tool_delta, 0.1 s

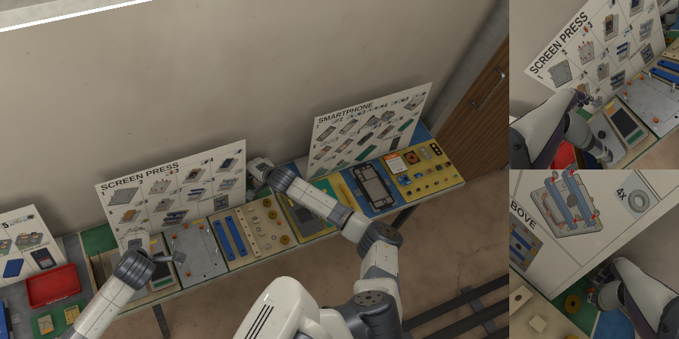R 113 1379 779, -1 99 11, -55 -9 83, 0, tips 15 36 124, 16 58 126, 7 44 68, -10 40 60, -20 39 54. L -188 1232 454, 0 100 0, 24 0 -97, 96, tips 15 12 123, 21 -106 124, 4 -106 125, -13 -107 122, -28 -104 102. Base. Camera 1404, 7 86 51, 100 -8 0

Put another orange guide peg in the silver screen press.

R500500496t501513496i502489496m500500498r500501498l500500498 L500500500 B500500500
